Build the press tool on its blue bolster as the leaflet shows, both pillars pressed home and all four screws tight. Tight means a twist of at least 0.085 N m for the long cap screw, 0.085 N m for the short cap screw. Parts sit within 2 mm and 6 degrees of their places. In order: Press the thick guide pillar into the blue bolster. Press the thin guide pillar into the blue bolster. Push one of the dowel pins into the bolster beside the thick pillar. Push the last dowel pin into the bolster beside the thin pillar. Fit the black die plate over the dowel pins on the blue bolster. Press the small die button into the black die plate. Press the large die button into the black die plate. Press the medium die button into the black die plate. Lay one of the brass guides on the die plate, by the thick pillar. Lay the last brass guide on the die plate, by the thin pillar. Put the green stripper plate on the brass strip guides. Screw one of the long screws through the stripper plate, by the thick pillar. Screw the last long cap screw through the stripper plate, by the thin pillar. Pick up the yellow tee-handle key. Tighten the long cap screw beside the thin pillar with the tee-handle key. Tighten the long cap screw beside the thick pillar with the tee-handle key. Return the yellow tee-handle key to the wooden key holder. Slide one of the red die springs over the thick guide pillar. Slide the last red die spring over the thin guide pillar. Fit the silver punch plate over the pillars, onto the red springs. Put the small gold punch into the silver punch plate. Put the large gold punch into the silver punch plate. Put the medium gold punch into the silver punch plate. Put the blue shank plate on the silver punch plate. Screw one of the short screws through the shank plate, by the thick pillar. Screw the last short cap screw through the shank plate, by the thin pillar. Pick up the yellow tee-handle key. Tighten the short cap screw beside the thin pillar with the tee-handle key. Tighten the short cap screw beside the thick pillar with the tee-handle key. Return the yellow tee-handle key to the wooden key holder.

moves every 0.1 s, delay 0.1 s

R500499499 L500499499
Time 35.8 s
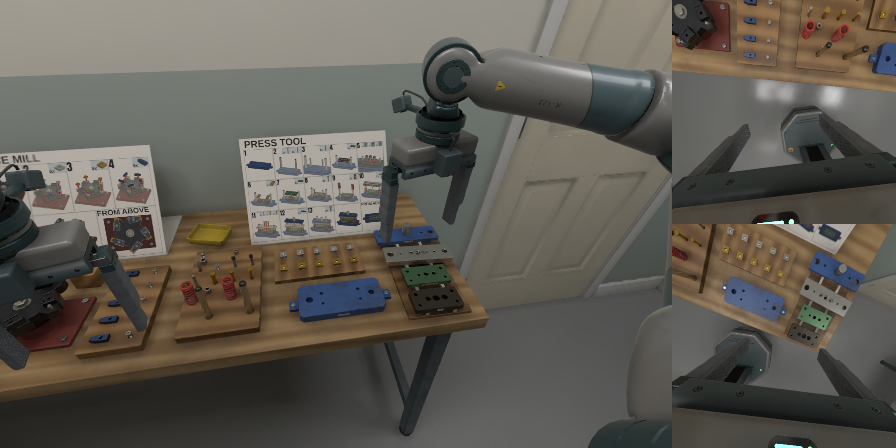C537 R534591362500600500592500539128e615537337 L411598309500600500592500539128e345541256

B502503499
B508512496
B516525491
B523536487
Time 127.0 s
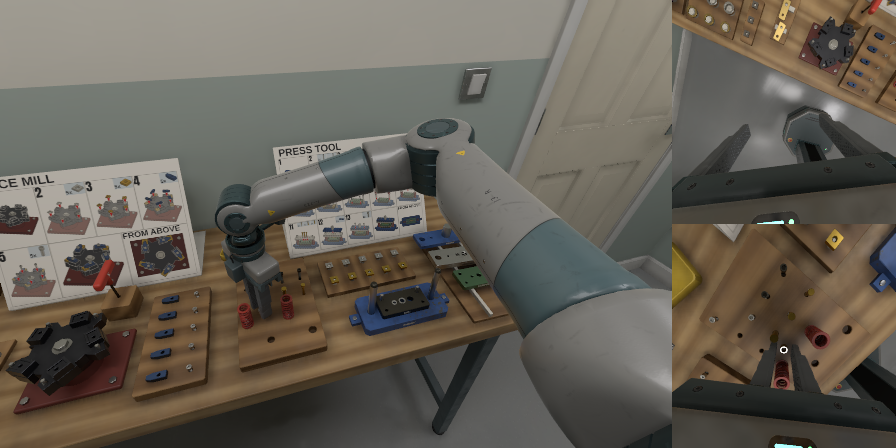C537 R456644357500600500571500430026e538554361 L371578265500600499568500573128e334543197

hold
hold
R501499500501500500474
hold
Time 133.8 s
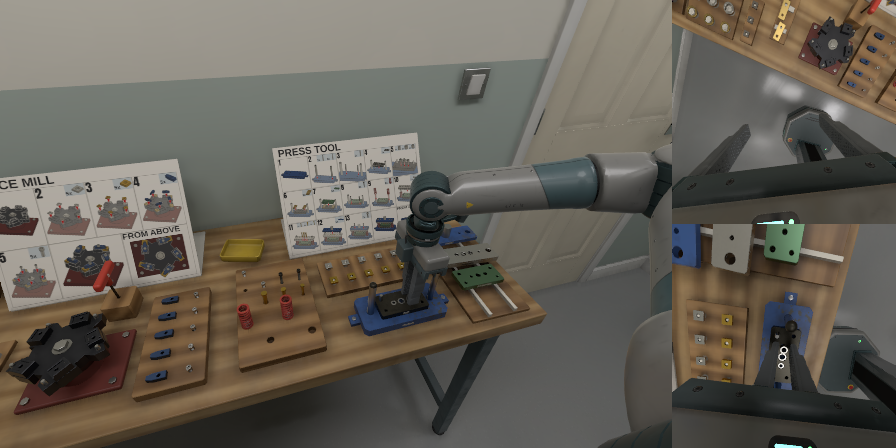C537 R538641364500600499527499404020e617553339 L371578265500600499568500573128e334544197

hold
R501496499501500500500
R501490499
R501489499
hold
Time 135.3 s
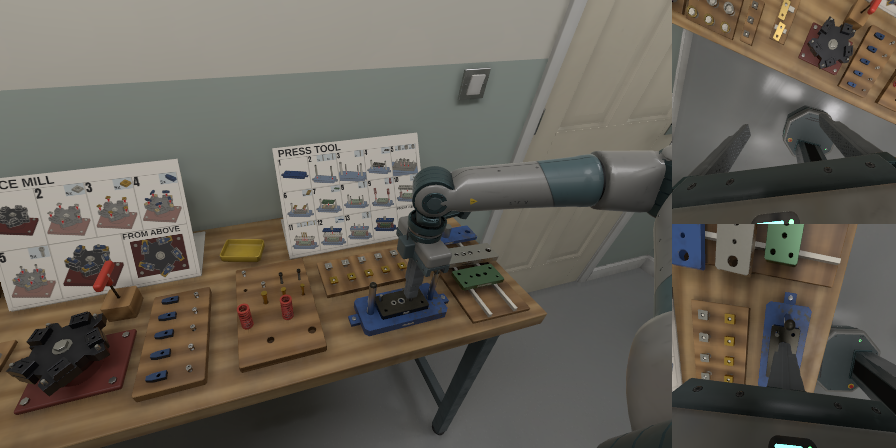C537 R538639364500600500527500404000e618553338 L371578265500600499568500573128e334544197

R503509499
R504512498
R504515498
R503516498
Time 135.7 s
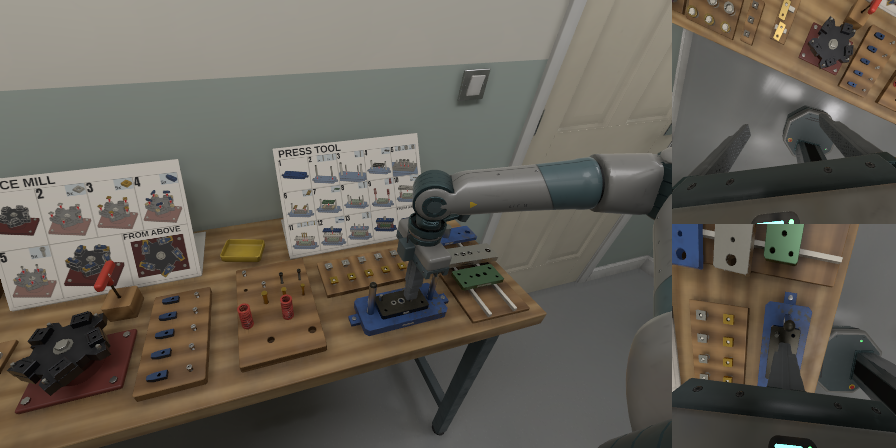C537 R539640364499600501527501404000e618554338 L371578266500600500568500573128e334544197

R503519498
R503519498
R503517498
R504514498499500499500
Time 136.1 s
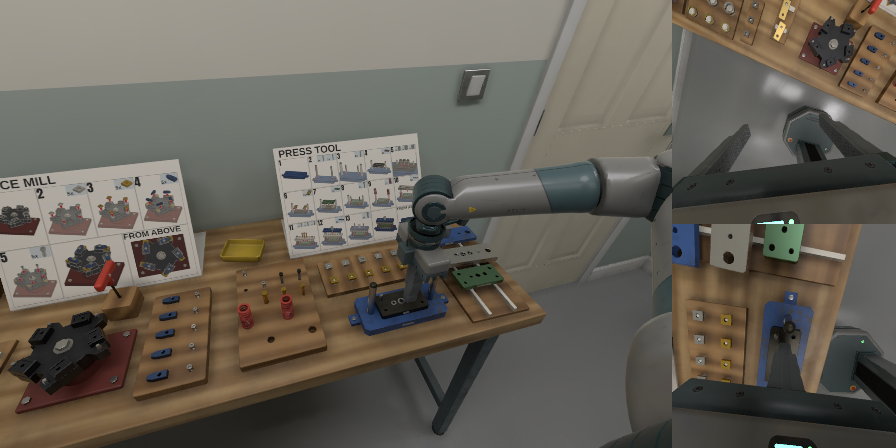C537 R539643364499600501527501404000e618554339 L371579266500600500568500573128e334544198

hold
hold
R502504499
R501493499
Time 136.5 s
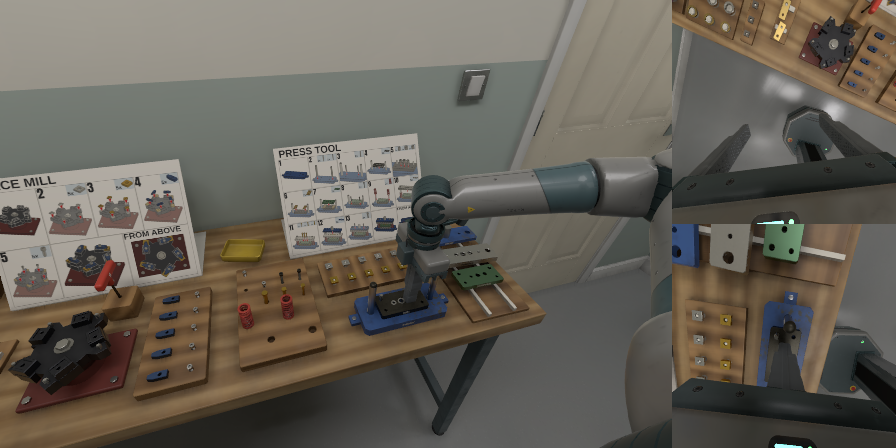C537 R539642365500600501527501404000e618554339 L371579266500600500568500573128e334544198

R500483499
R498472499
R486464499e490483507
R472459500e476479516
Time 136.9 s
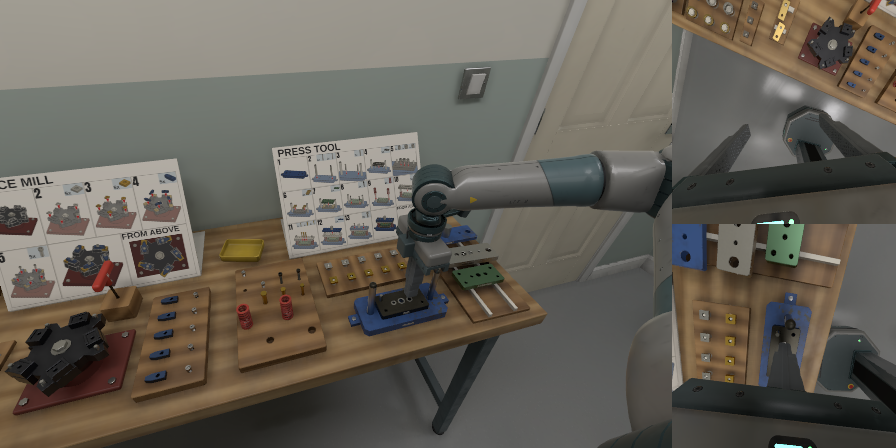C537 R537635364500600500527500404000e617551338 L371578265500600499568500573128e334544197

R460457501500501500500e466476522
R454459502500501500540e460478524
R449467501500501500540e455479525
R444477501500501500540e449482526
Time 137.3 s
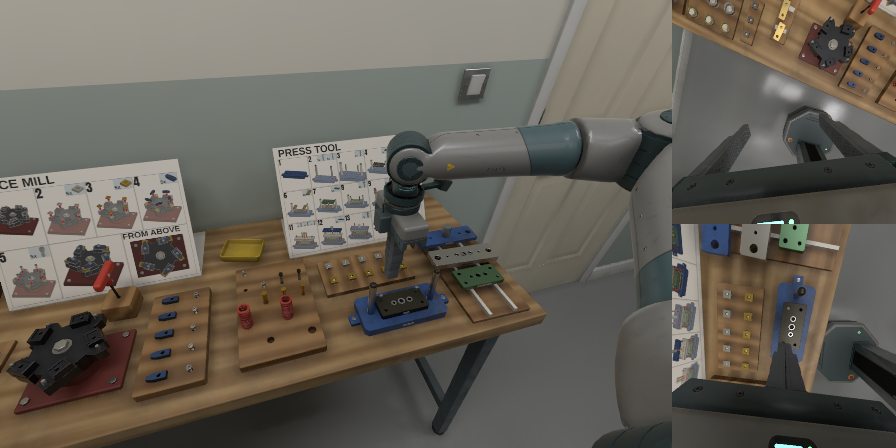C537 R521620364500600500526500403031e604543346 L371578265500600499568500573128e334544197

R440485501500501500540
R438489502500501500532
R438491501
R440493501
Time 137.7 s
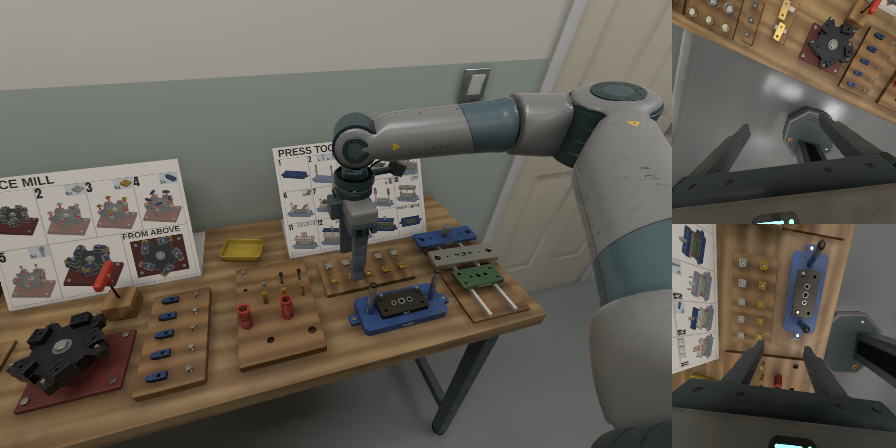C537 R499615365501600500525500403072e582538355 L371578265500600499568500573128e334544197

R448494501e449495512
R459496501500501501500e459497508
R476498500e476497504
hold
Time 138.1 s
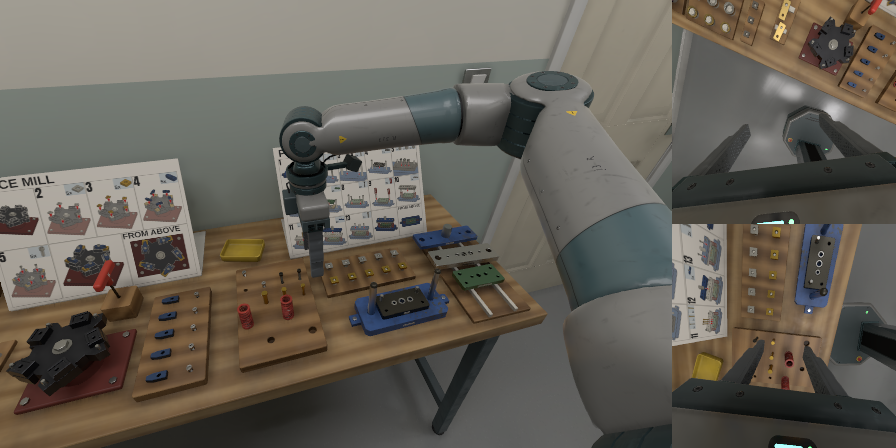C537 R483614366501600500524499403072e567537359 L371578265500600499568500573128e334544196

hold
R502499500
hold
hold
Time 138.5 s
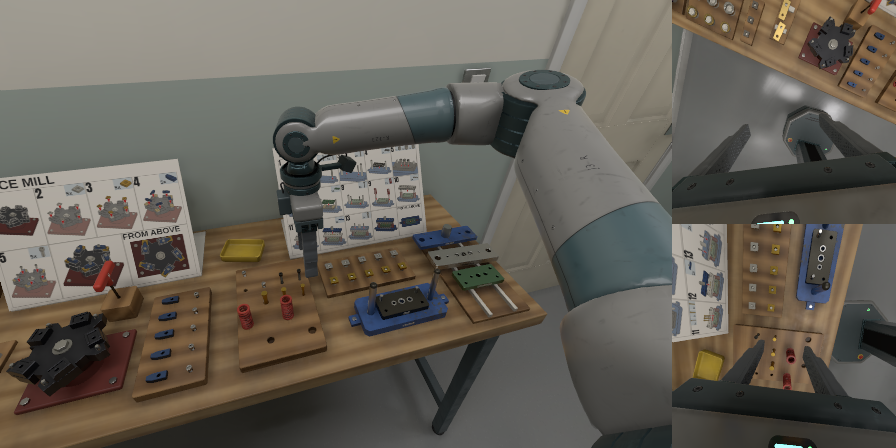C537 R482614366500600500524500403072e566537359 L371578265500600499568500573128e334544196

hold
R502500500
hold
hold
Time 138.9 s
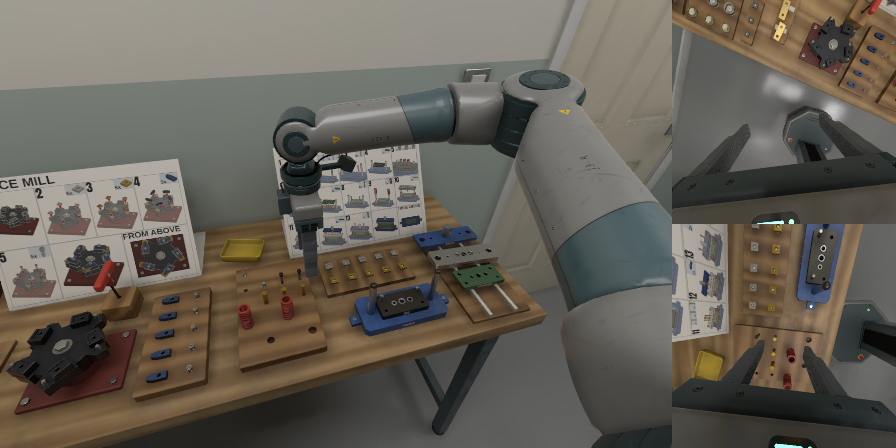C537 R482614366500600500524500403072e567537359 L371578265500600499568500573128e334544196

hold
hold
R502499499 B501502503
B503506514
B507513529
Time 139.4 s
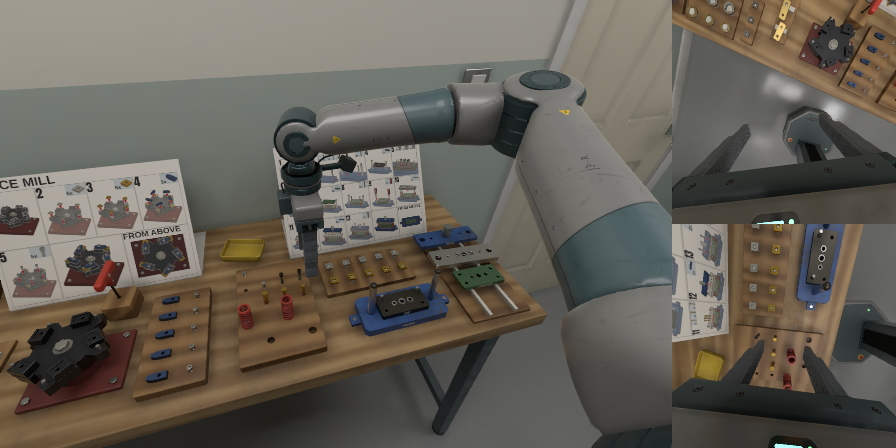C537 R482614366500600500524500403072e564537359 L371578265500600499568500573128e333544195

B510519543
B512525554
B514529563
B515532569
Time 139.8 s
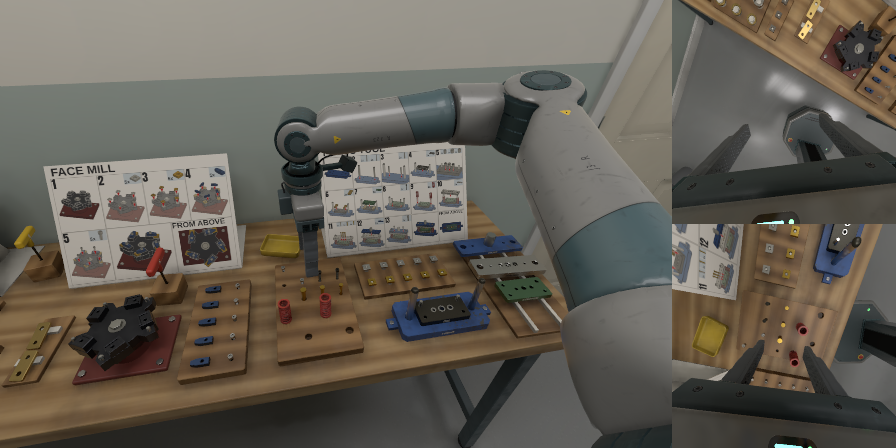C537 R482614366500600500524500403072e561537360 L371578265500600499568501573128e332544192

B515533571
B514531569
B513528563
B511525555
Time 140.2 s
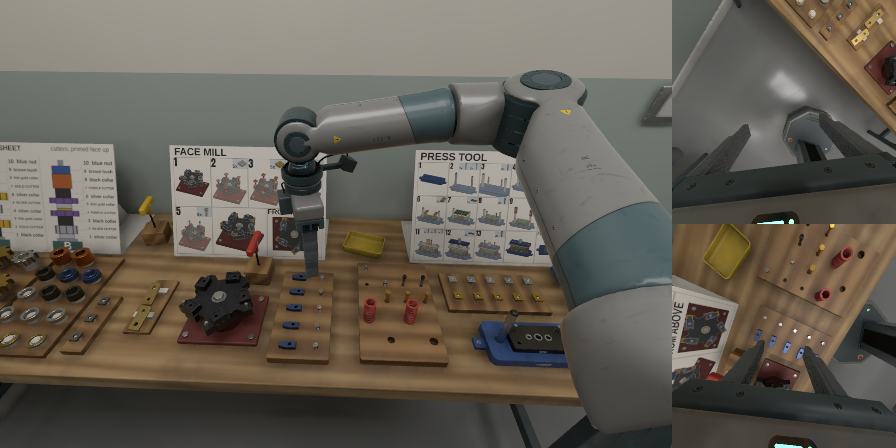C537 R483614366501600500524500403072e563537360 L371579265501600499568500573128e334544192

L504498500500500501500 B509520543
B507513530
B504506515
hold
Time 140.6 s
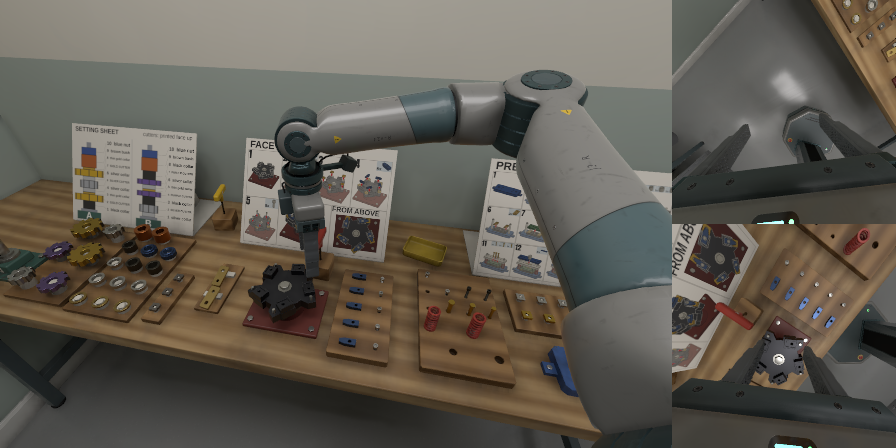C537 R483614366501600500524500403072e568537359 L372579265500600500568500573128e335543197

hold
hold
hold
R498499499
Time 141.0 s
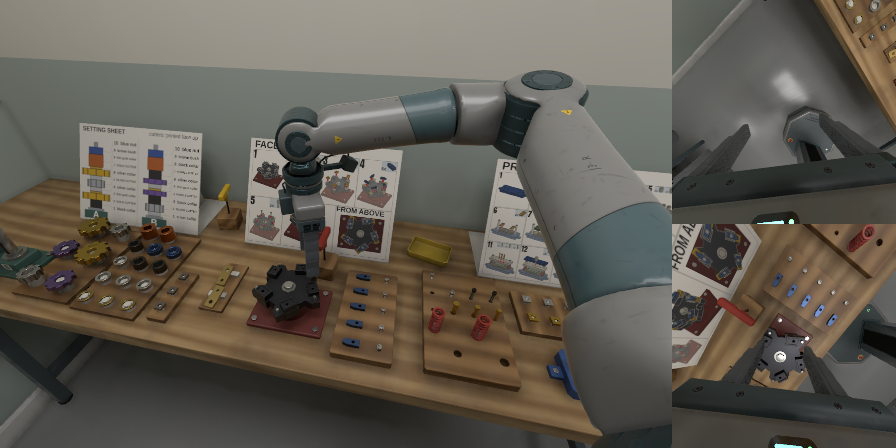C537 R482614366500600500524500403072e566537359 L371578265500600499568501573128e333544196

L500499499
hold
hold
hold
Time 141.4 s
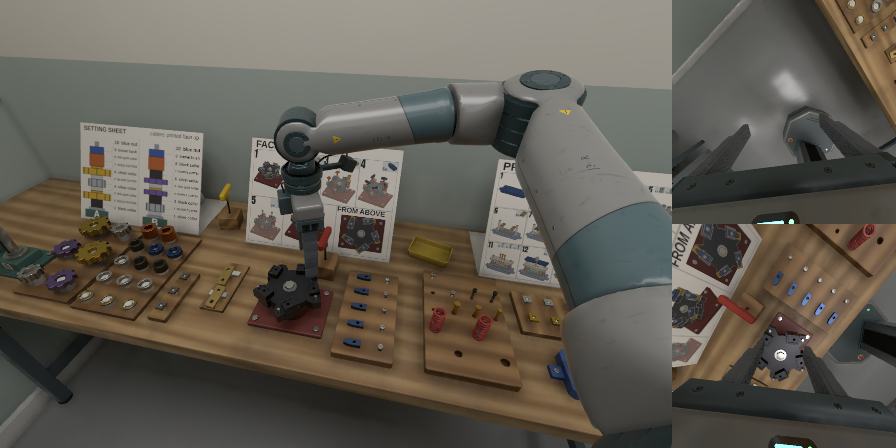C537 R482614366500600500524500403072e567537359 L371578265500600499568500573128e334544197

hold
hold
R501494499
R499489499500501500500
R484485500500505500500
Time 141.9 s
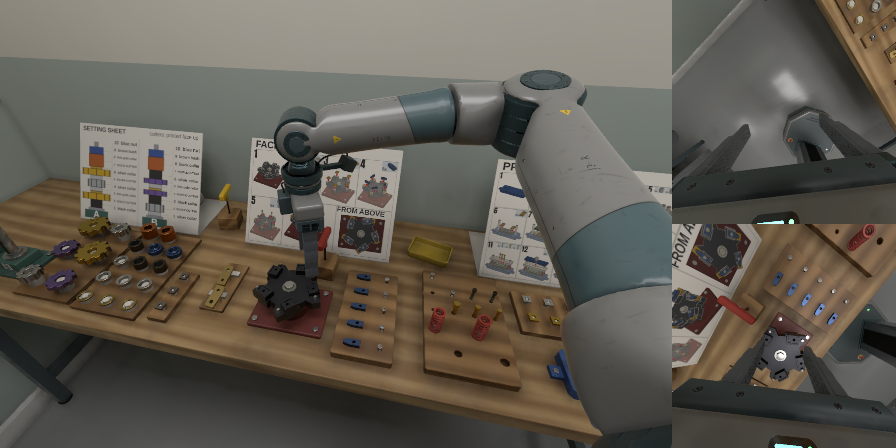C537 R482613366500600500524500403072e567536358 L371578265500600499568500573128e334544196

R467485501500510500500
R449490502500514500500
R440496503500517500500
R436501503500519500500
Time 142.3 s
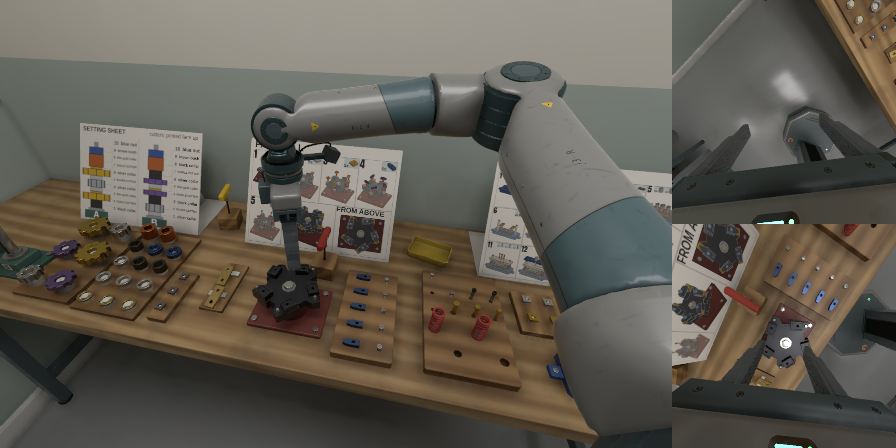C537 R469609367501600499511499401072e550534359 L371578265500600499568501573128e334544197

R435503503501519501500e433501495
R435503503501519501500
R438506503501518501500
R447519503501516501500
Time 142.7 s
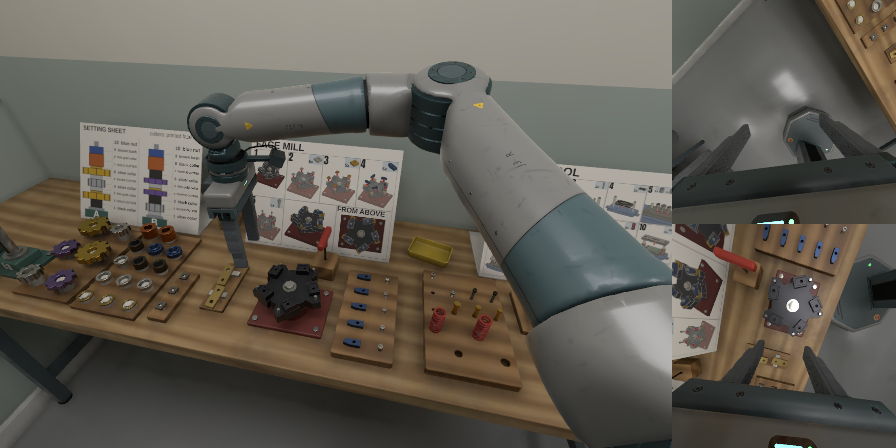C537 R445610368501600499487499401072e527535357 L371578265500600499568501573128e334543197

R459535502501512501500
R470550502501509501500
R478556502501507501500
R485551501501505501500
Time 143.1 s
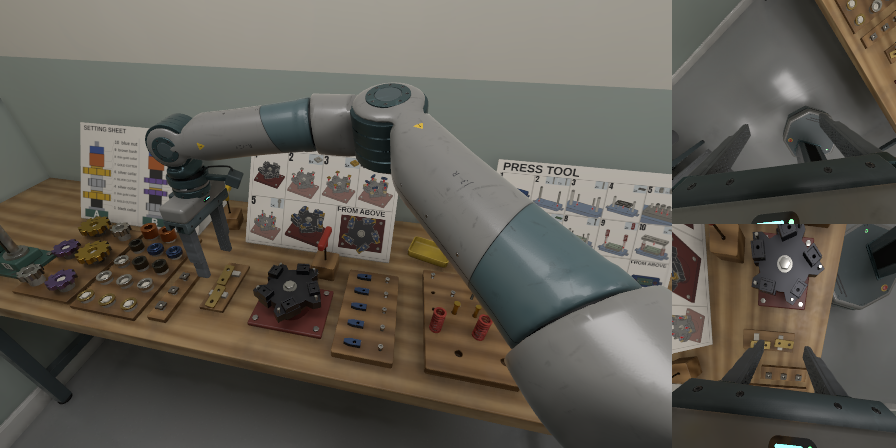C537 R430623369501600499472499404072e512545354 L371578265500600499568500573128e335543197

R489540500501504501500
R494528500
R497519500
R500510500
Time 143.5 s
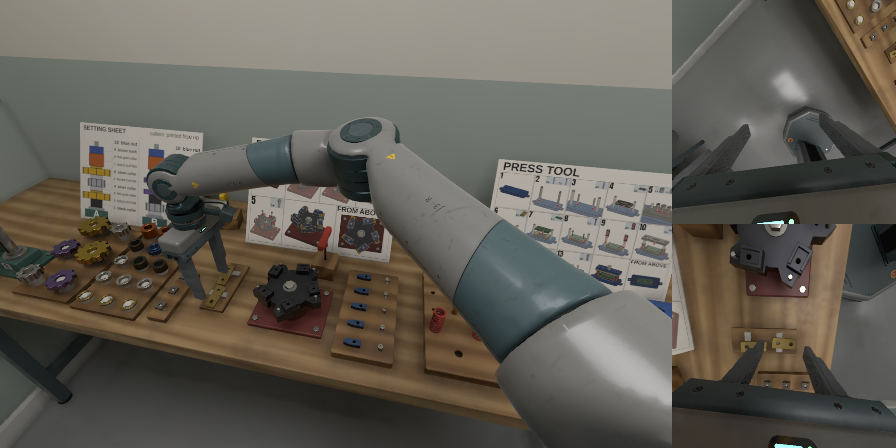C537 R426638369500600500468500405072e508553353 L372578265500600499568500573128e335543197

hold
hold
hold
hold
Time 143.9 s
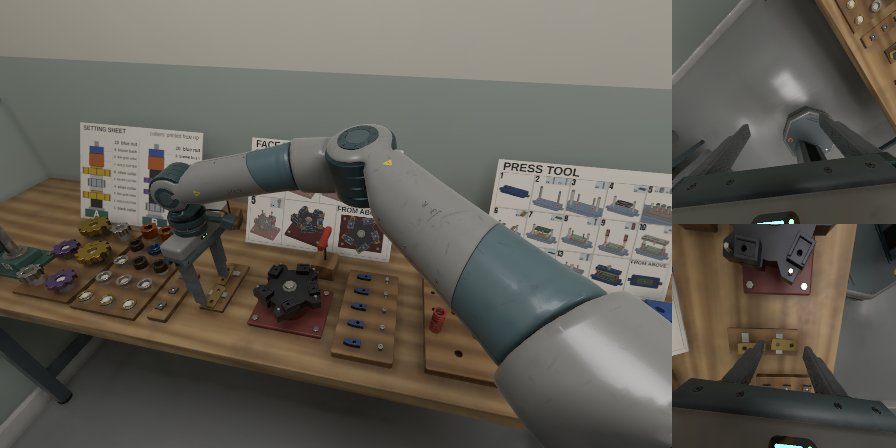C537 R426640369500600500468500405072e508554353 L371578265500600499568500573128e334543197

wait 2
R501501500507500499494
R501503500514501498500
R500505499519501497500
R500506498519501497500
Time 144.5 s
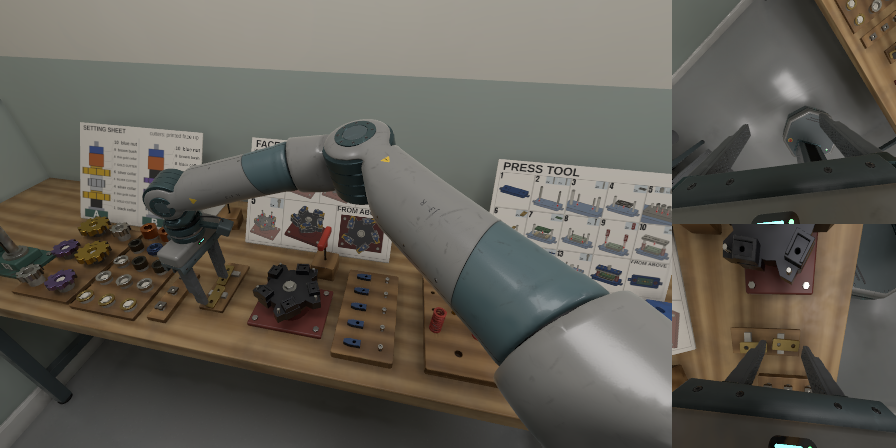C537 R426641369502599513467513407066e506551352 L371578265500600499568500573128e334543197

R500510499513500498500
R501514499
R502513500
R502509500
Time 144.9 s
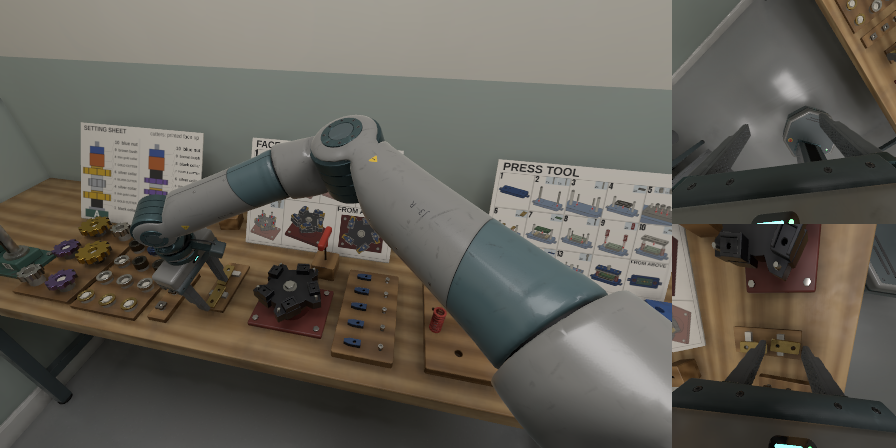C537 R426645369504597525467525409066e503551351 L372578265500600499568500573128e335543197

hold
hold
hold
R501499499500500500460
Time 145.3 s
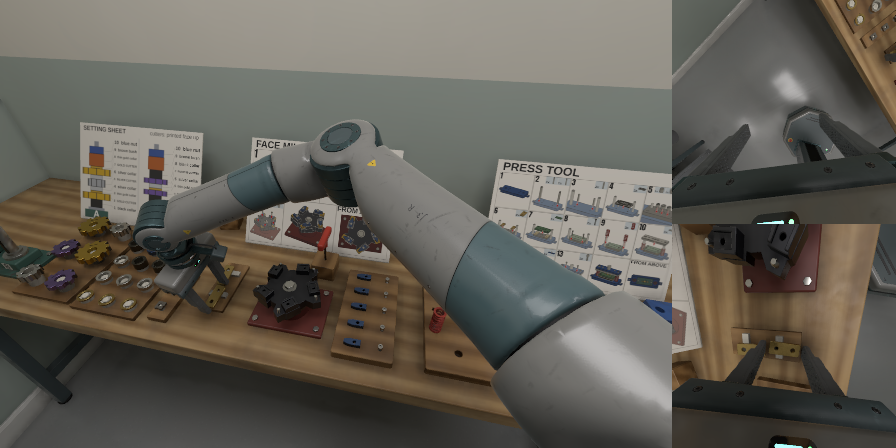C537 R426647369504597525467525409066e503552351 L371578265500600499568500573128e335543197

R501499499500500500460
R502499499500500500460
R502499500500500501490
R502499500500500501490
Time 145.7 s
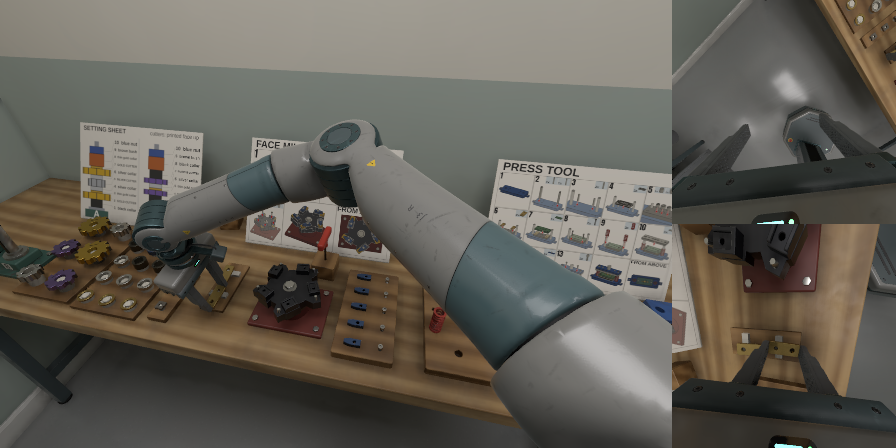C537 R426647369504597525467525409055e503552351 L371578265500600499568500573128e335543197

R501499500500500500490
hold
hold
hold
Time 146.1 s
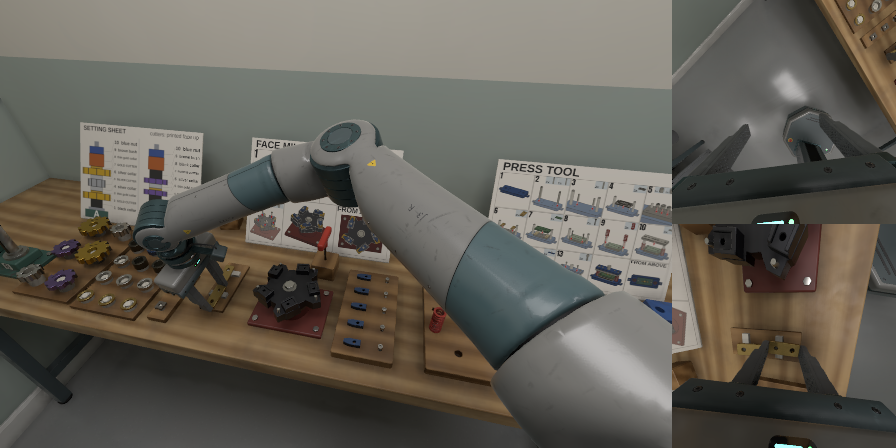C537 R426647369504597525467525409055e503552351 L371578265500600499568500573128e335543197

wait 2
R502491499e500493499
R503481499
R507464499500503501500
R512451499499506502500
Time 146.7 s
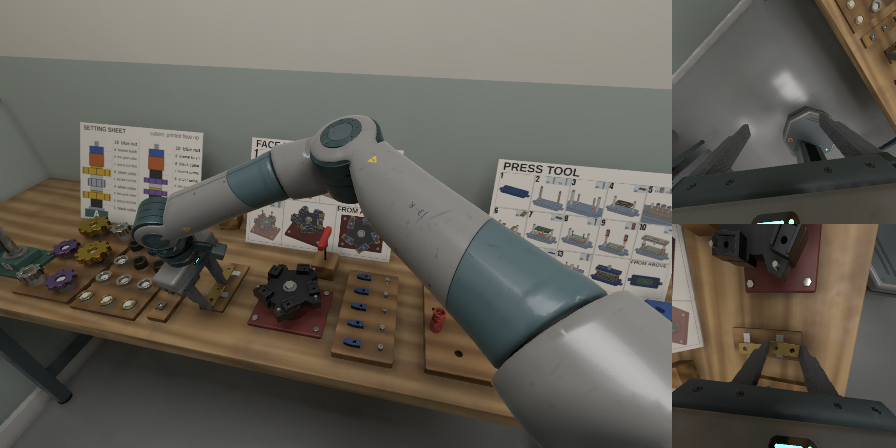C537 R426643369504597525467524409055e505547351 L372578265500600499568500573128e335543197

R517440499498509503500
R521438498497511503500
R528445497497514503500
R536456497496519504500
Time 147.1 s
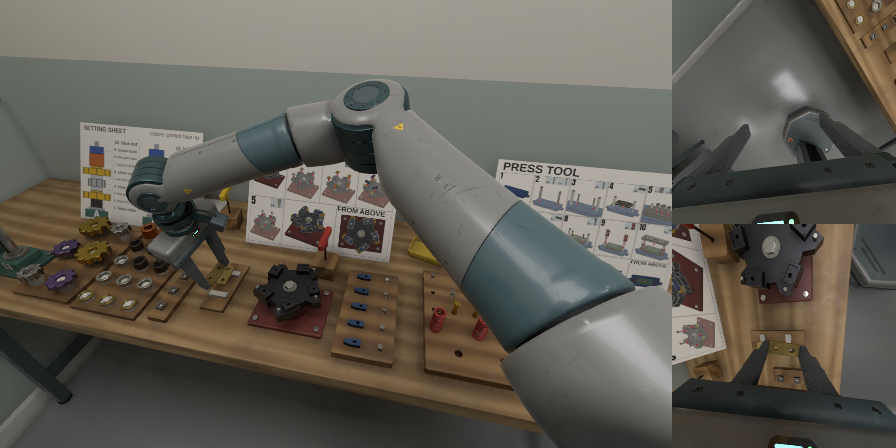C537 R432622369503597522456521413055e514534353 L372578265500600499568500573128e334543197

R549473497495525505500e548482510
R560487496493531506500e558490512
R567496495492535506500e564494511
R569499495491536505500e566498508
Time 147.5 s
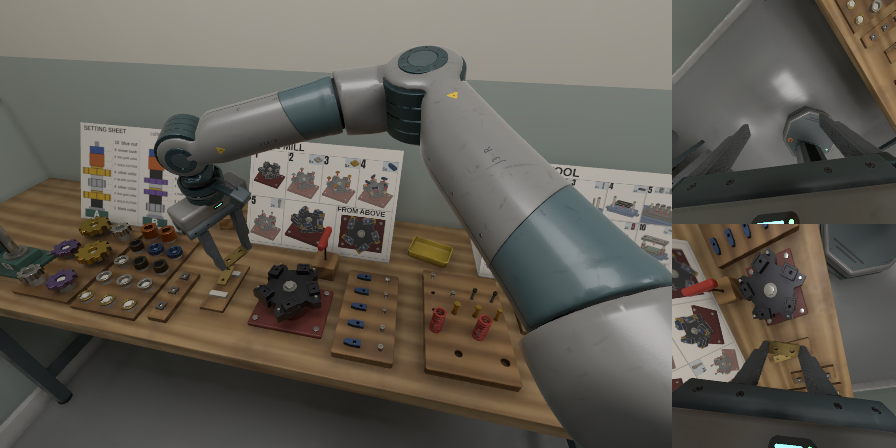C537 R449613368502599515429512431055e535528357 L371578265500600499568500573128e335543197

R568499495491537504500
R566500495492536503500
R558501495493531502500
R547502496494525501500
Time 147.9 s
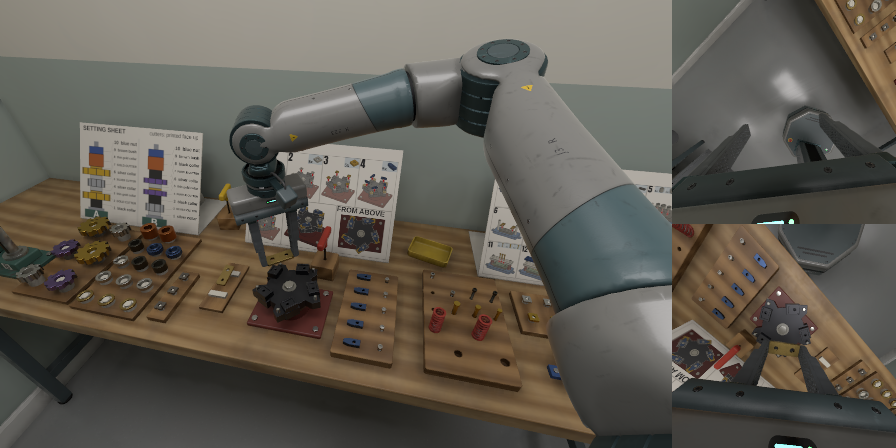C537 R473613366500600504405502468055e559528358 L371578265500600499568500573128e334544196

R529502498496515500500
hold
hold
hold
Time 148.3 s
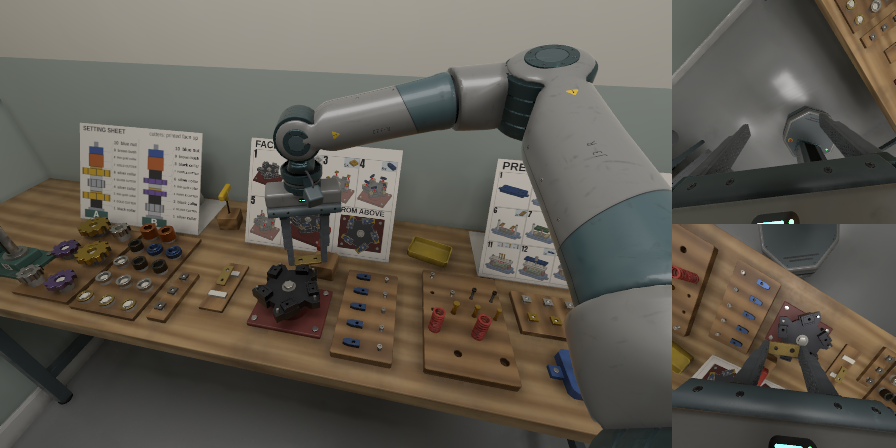C537 R482614365500600500401500485055e565529357 L371578265500600499568500573128e334544197

R501499499
hold
B500500494
B500500483
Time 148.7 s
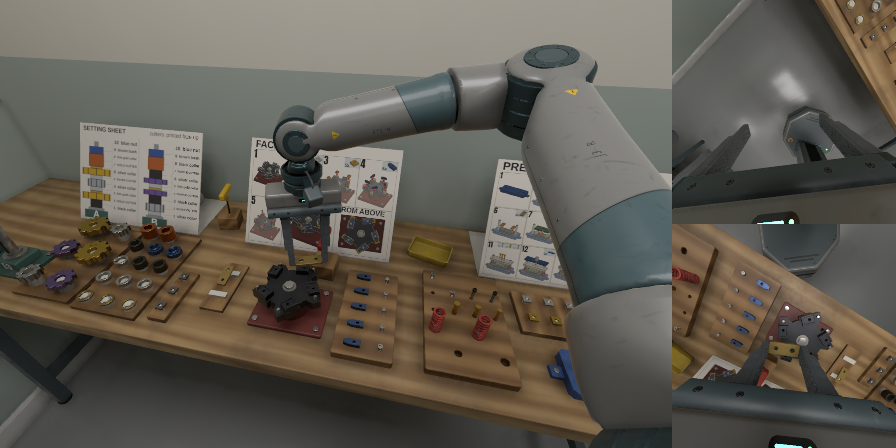C537 R482614365500600500401500485055e566529357 L371578265500600499568500573128e334544197

B500500470
B500500459
B501500449
B501500440
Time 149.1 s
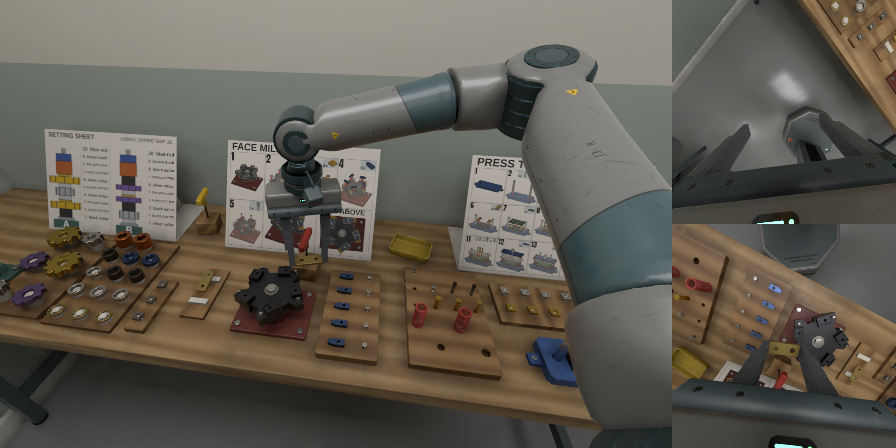C537 R483614366501600500401500485055e569529356 L371578265500600500568500573128e334544201

B500499433
B500499428
B501500425
B501500424
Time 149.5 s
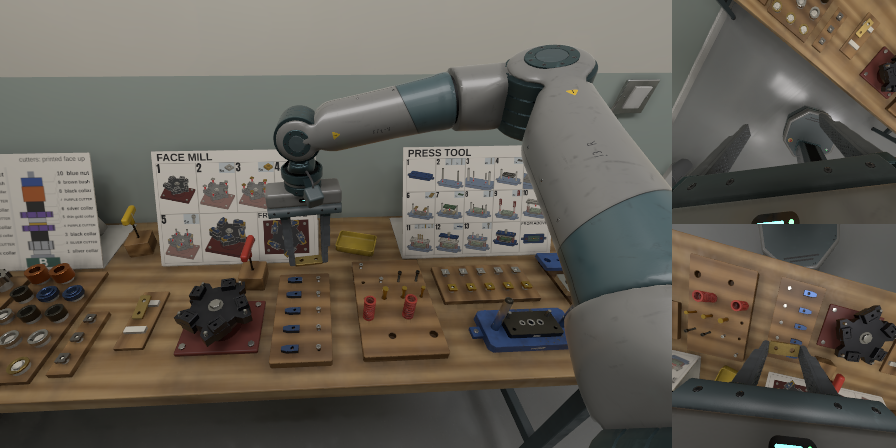C537 R483614365500600500401500485055e570529355 L371578265500600499568500573128e334544202

B500500425
B500500429
B500500434
B501499441
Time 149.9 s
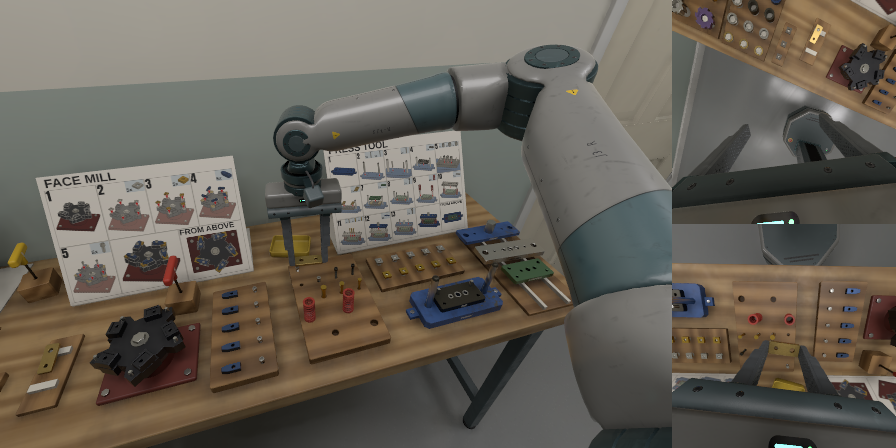C537 R482614365500600500401500485055e569529355 L371578265500600499568501573128e334544200

B501499450
B500500460
B500500471
B500500483
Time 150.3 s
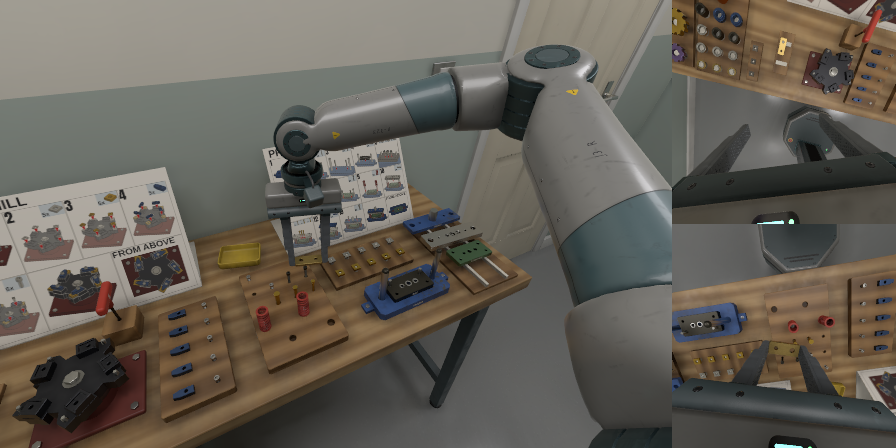C537 R482614365500600500401500485055e567529356 L371578265500600499568501573128e334543198

hold
hold
hold
hold
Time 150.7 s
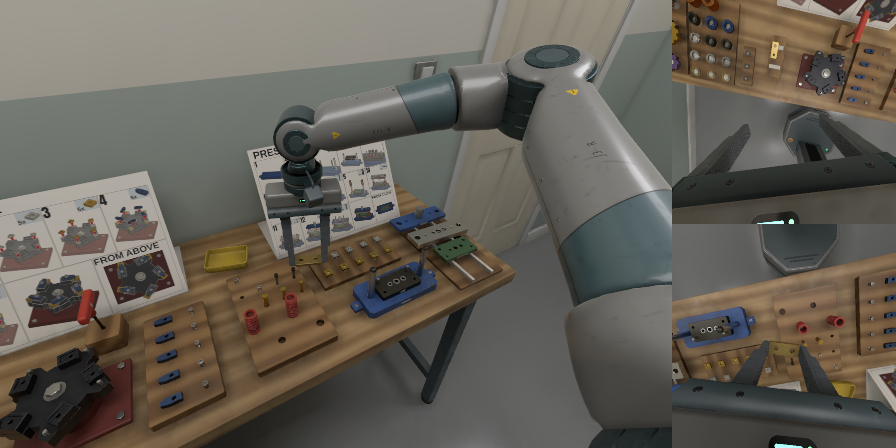C537 R482614365500600500401500485055e565529357 L371578265500600499568500573128e334544197

hold
R514494502500511500500
R529490504500523500500
R545492506500537500500
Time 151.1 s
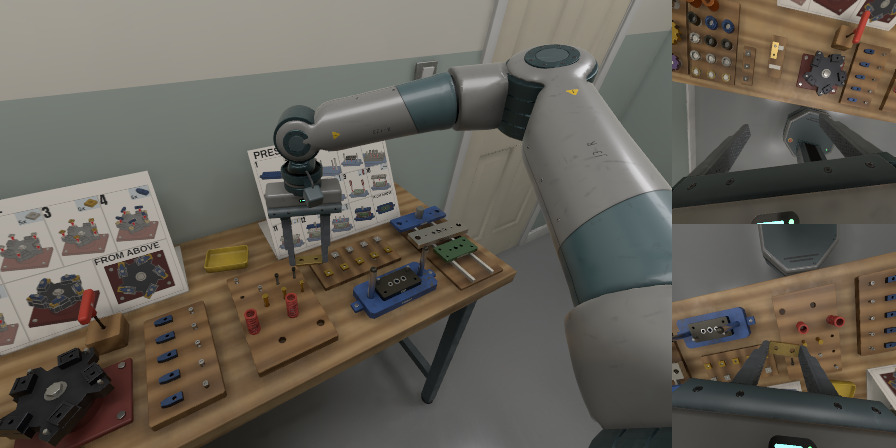C537 R485613366501600500400501493055e570528356 L371578265500600499568500573128e334544196

R555498507500545500500
R561503509500550500500e551502485
R562507510500551500500e551504483
R562511510500551500500e550507481
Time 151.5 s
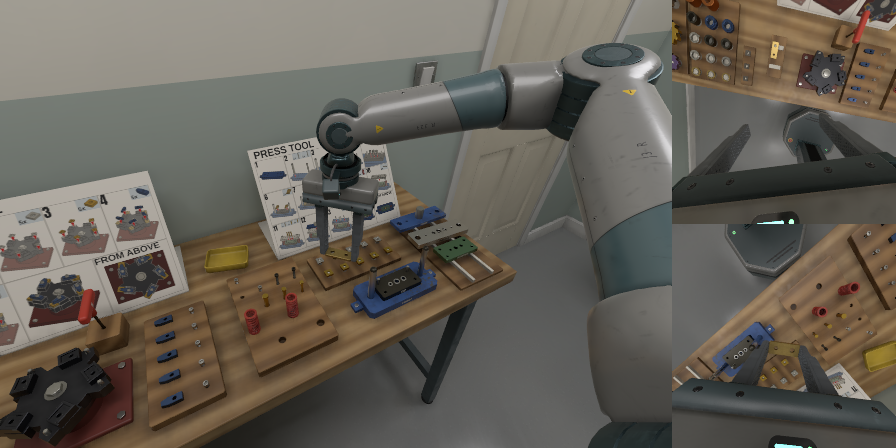C537 R504612369500600500412500547055e589529351 L371578265500600500568500573128e334544196

R558518508500549499500
R542532506500535499500
R524545503500520499500
R510547501500508499500
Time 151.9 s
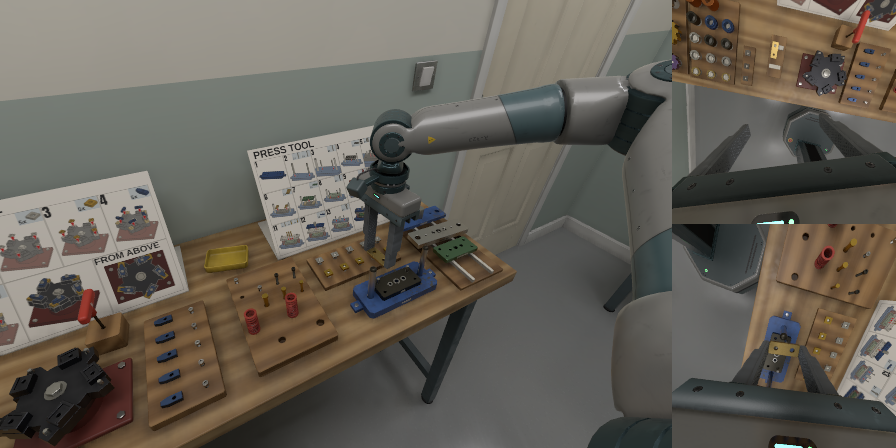C537 R522621372500600500448500586055e601535346 L371578265500600500568500573128e334544197

R504539500
R502526499501501500500e497511504
R501517498e497506503
R501509499e497502502
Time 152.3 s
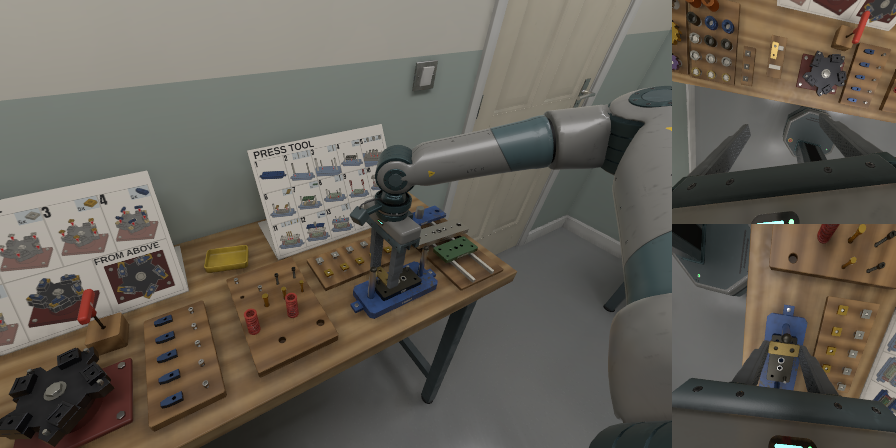C537 R524635372501600500453500588055e601540348 L371578265500600499568500573128e334543196

R500503499
hold
hold
hold
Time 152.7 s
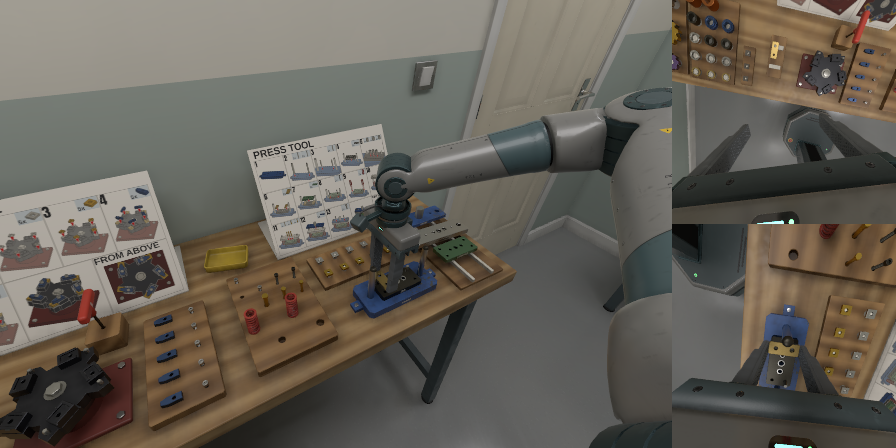C537 R524636372500600500453500588055e600540348 L371578265500600499568500573128e334543197

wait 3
R500500499
R500502499
R500505499
R500506499
